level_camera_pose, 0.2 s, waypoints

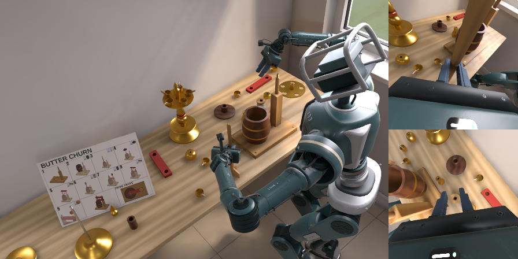R 198 1130 1527, -56 82 -14, -25 -1 97, 29. L 19 1169 1076, 22 50 84, 97 0 -25, 17. Base. Camera 2141, -8 70 71, 99 11 0
R550782632444582486475499597029 L505792519522550584597500475017 B500500500

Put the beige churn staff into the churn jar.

L505786519522550584597500475000
